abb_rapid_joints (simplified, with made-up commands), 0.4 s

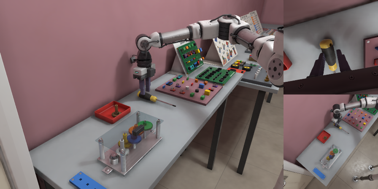R joints 30 100 -100 94 -78 82 -136, 750 147 842, -5 -2 -100, 31 -95 0, 31. Torso joints 590. Base. Camera 12 692 1275, 73 -52 -44, -58 -82 1
MoveAbsJ [29.7,100.0,-100.4,93.7,-78.3,81.7,-136.1], v10, fine, tool0;
g_MoveTo 31.4;
Set_torso [590.5];
Set_base [0.0,0.0,0.0];

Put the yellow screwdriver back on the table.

MoveAbsJ [30.0,98.1,-102.2,94.8,-82.2,77.7,-134.8], v80, fine, tool0;
g_MoveTo 29.3;
